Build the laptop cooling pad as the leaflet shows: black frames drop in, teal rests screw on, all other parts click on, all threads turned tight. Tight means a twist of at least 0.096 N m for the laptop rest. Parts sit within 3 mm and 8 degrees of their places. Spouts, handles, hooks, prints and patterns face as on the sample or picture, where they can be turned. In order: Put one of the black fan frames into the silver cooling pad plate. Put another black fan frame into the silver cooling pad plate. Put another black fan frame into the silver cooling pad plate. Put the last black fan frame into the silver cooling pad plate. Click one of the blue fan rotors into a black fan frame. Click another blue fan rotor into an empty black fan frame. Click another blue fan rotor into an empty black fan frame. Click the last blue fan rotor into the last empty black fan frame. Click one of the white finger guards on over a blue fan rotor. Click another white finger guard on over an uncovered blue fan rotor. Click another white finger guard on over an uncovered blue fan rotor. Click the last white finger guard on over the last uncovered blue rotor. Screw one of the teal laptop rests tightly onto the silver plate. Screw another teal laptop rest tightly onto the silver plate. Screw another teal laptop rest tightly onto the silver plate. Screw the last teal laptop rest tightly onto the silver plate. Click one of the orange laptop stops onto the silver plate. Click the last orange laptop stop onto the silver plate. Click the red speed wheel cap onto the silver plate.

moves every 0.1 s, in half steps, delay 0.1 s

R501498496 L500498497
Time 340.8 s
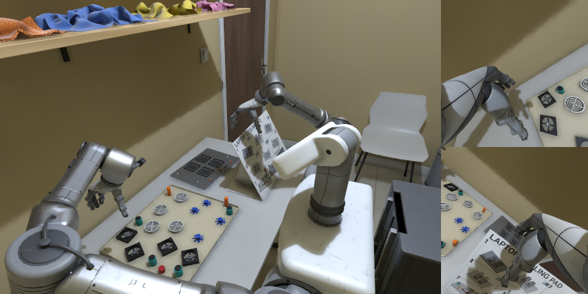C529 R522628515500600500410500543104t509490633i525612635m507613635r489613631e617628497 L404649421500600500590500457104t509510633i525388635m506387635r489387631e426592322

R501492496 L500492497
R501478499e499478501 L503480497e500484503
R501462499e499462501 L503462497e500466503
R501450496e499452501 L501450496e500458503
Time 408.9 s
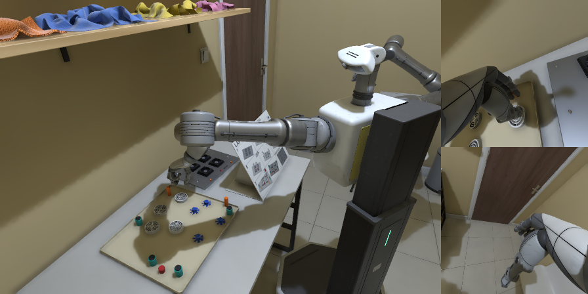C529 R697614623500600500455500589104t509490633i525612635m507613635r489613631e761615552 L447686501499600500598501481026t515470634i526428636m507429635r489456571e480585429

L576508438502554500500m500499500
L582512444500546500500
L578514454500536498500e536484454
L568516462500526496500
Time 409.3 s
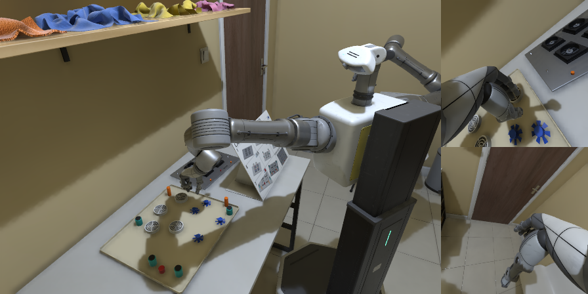C529 R697614623500600500455500589104t509490633i525612635m507613635r489613631e761615552 L463688488499600500584501445028t515471634i526428635m507428635r489456572e490578413

L554518472500514498500
L538520480
L522518490
L510516496500500498500
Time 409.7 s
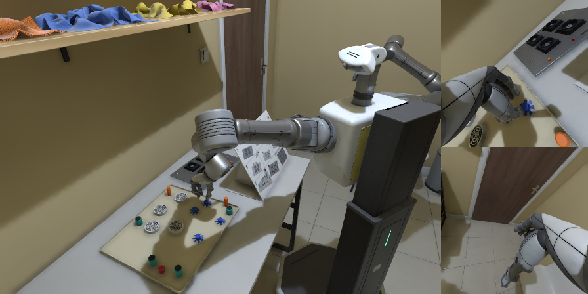C529 R697614623500600500455500589104t509490633i525612635m507613635r489613631e761614552 L474692483499600500578501438028t515471634i526427635m507427635r489456572e494577408

L502512498
L500506498
hold
hold
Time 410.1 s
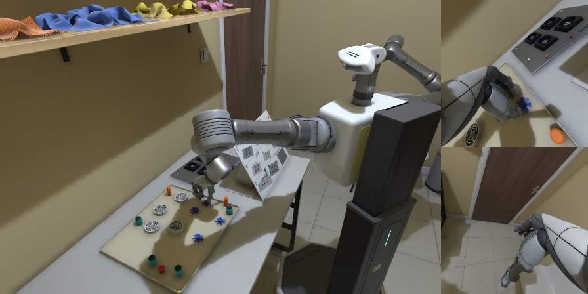C529 R697614623500600500455500589104t509490633i525612635m507613635r489613631e761615552 L474694483500600500578500438028t515471634i526427635m507427635r489456572e492578410

L504506498
L508514498
L506516500
L504514500
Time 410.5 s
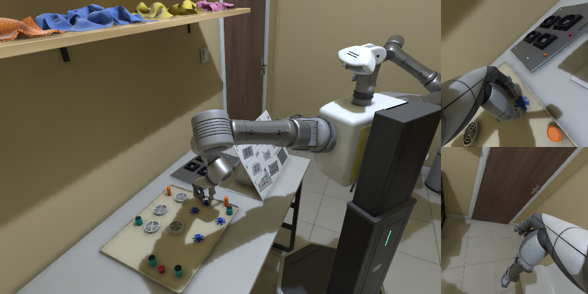C529 R697614623500600500455500589104t509490633i525612635m507613635r489613631e761615552 L475696483500600500578500438028t515471634i526427635m507427635r489456572e491579411

L504510498
L502506498
L502504498
hold
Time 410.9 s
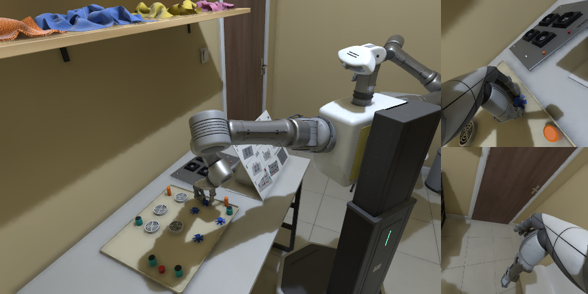C529 R697614623500600500455500589104t509490633i525612635m507613635r489613631e761615552 L476698483500600500578500438028t515471634i526427635m507427635r489456572e489580413

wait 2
Lt501496500i500504500m500503500
Lt501494500i500505500m500507500
Li500505500m500505500
Lt501495500i500506500m500505500
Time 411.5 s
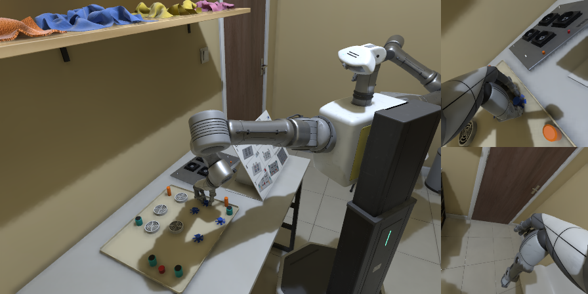C529 R697614623500600500455500589104t509490633i525612635m507613635r489613631e761615552 L476699483500600500578500438022t515468634i526430636m507430635r489456572e489580413

Lt501495500i500505500m500505500
Lt500496499i499502499m500502499r500500499
Lt501492497i499503498m500503498r500500497
Lt501488496i499504498m500503498
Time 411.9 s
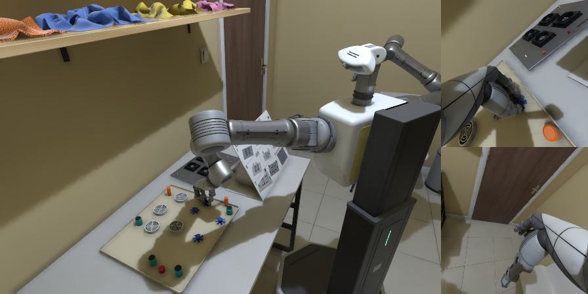C529 R697614623500600500455500589104t509490633i525612635m507613635r489613631e761615552 L476699483500600500578500438014t516465635i526435636m507435635r489456572e489580413

Lt501489496r500500497
Lt501490497i499506499m500505499r500500497
L498490500t500491497r500500497
L496474502t500491497i499506498m500505498r500500497
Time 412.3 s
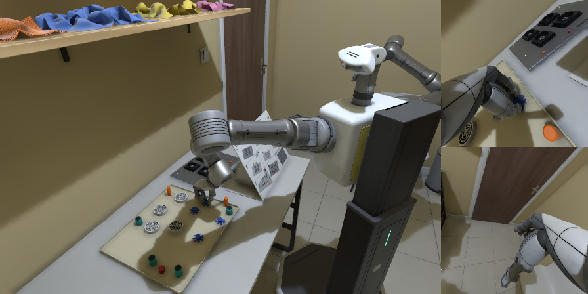C529 R697614623500600500455500589104t509490633i525612635m507613635r489613631e761615552 L476699483500600500578500438012t516463634i526434635m507435635r489456568e489580413

L484462508t500491497r500500497
L468456520t500490497r500499497
L448458536t500490497r500499497
L430464552t500490498r500499497
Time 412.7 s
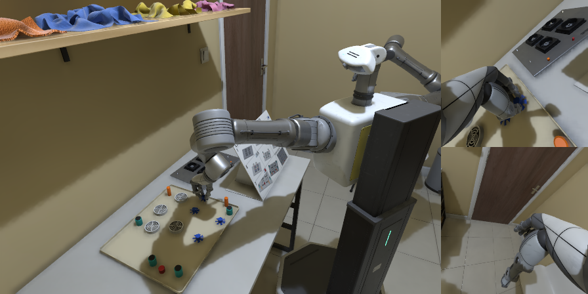C529 R697614623500600500455500589104t509490633i525612635m507613635r489613631e761615552 L472692485500600500578500438012t516463634i526434635m507436635r489456564e492578410

L422472564t500490498r500499498
L424478572t500490498r500499498
L430484576t500490497r500498499
L436488582t500490497
